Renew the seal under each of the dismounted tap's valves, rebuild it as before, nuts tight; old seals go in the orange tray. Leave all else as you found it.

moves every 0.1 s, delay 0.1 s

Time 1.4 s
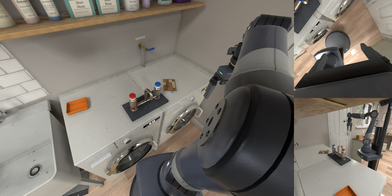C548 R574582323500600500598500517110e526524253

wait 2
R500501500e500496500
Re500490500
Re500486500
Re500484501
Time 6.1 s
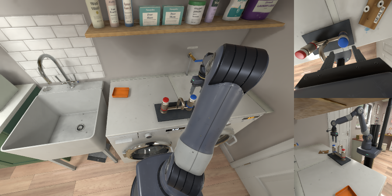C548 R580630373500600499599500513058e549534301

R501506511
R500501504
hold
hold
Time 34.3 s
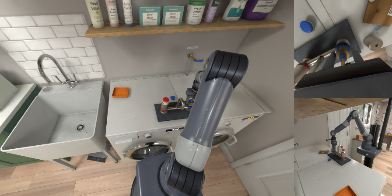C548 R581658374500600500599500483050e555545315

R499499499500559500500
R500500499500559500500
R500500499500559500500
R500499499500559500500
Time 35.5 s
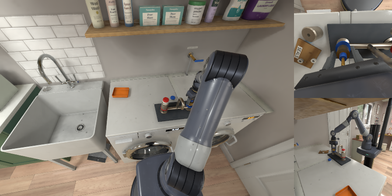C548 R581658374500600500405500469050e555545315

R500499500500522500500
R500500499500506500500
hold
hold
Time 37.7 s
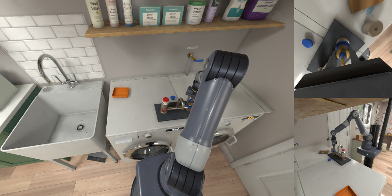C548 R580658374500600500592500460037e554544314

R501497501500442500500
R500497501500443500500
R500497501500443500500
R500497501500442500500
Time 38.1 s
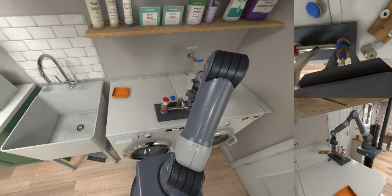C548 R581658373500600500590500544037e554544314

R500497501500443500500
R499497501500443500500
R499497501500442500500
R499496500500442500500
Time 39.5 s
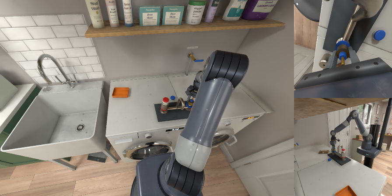C548 R581658374500600500427500569037e555544314

hold
R499499499500500500513
hold
hold
hold
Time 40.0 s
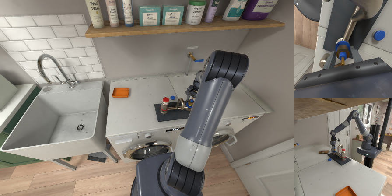C548 R581658374500600500427500569050e555544314

R500500499500502500500
R500499499500521500500
R500497499500544500500
R500497500500556500500
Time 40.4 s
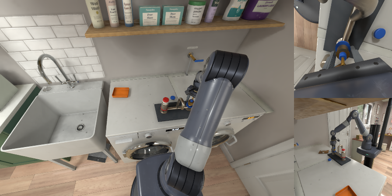C548 R581658374500600500437500578050e555544314

R500499500500559500500
R499500499500560500500
R499500499500560500500
R500500499500560500500
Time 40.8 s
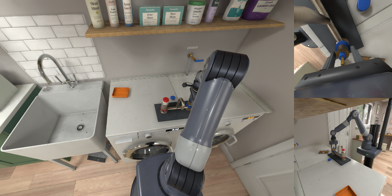C548 R580657374500600500518500598050e554544314

R500500500500560500500
R500500499500559500500
R500500499500560500500
R500500499500560500500
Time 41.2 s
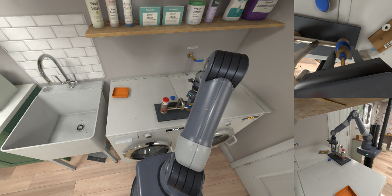C548 R580657374500600500588500547050e554544314

R500500500500559500500
R500500500500559500500
R500500499500558500477
R500500499500539500500
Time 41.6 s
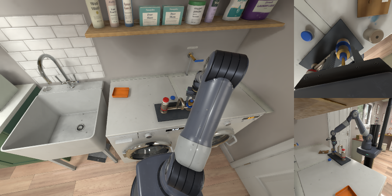C548 R581658374500600500592500460050e554544314

R500500499500516500500
hold
R499499500500498500500
R499499500500479500500
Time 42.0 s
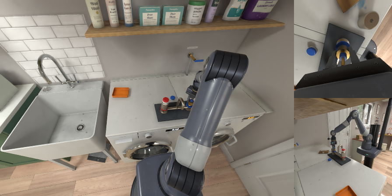C548 R581658374500600500572500430037e554544315

R499499500500456500500
R499499500500444500500
R500498499500441501500
R500498499500440500500
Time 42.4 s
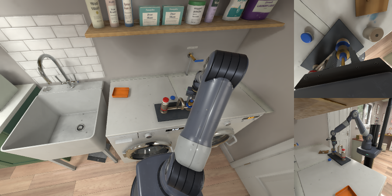C548 R580658374500600500597500476037e554544315

R500498499500440500500
R500498499500440500500
R500497500500441500500
R500497500500441500500
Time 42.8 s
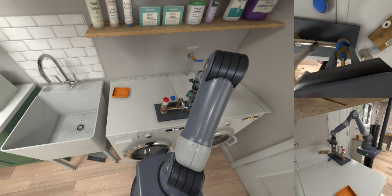C548 R580658374500600500579500561037e554544314

R500497500500441500500
R500497500500441500500
R500496500500441500500
R500496500500441500500
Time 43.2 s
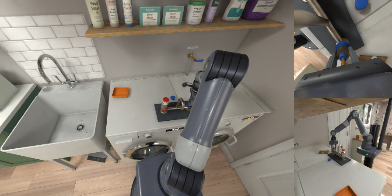C548 R580658374500600500503500600037e554544314

R500496500500442500500
R500496500500461500500
R500496500500484499500
hold
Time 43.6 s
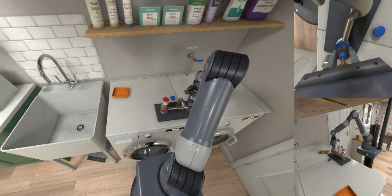C548 R580657374500600500433500574037e554544314

R500499500500500500500
hold
hold
R500490499
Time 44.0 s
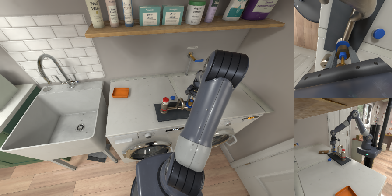C548 R580657374500600500430500572037e554544314

R500478499
R500468499
R500463499
R500462501500502500500
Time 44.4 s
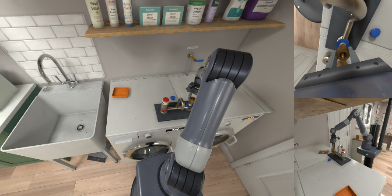C548 R580649374500600500430500572037e553541310

R500466503500506500500
R500481509500515500500
R501499517500526500500
R502514525500537501500
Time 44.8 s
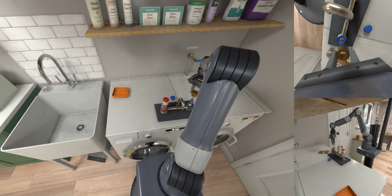C548 R581635376500600500439500579037e551538307

R503522530500545500500
R503527532500549500500
R502528532500550500500
R502529530501550500500
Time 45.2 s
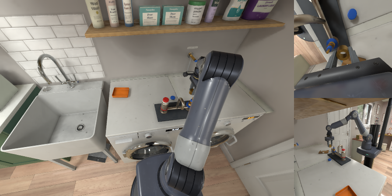C548 R582644389500600499498501600037e554547318

R502530529501550499500
R502531527501550500500
R502532526500550500500
R502533525500549500500
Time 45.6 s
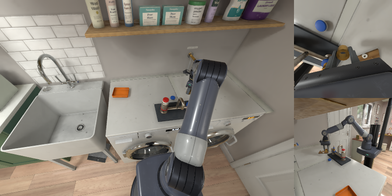C548 R583658402500600500567500574037e557561331

R501534524501546500500
R501530517501533500500
R501524508501518500500
R500515502501507500500
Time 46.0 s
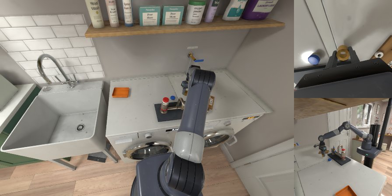C548 R583673412500600499598500519037e558577340

R500508499
R500502499
hold
hold
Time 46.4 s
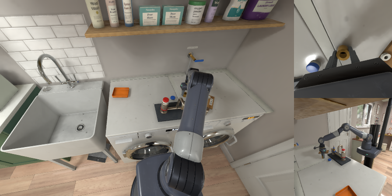C548 R584677412500600500599500513037e559580341

R500500499500500500511
hold
hold
hold
R500494499
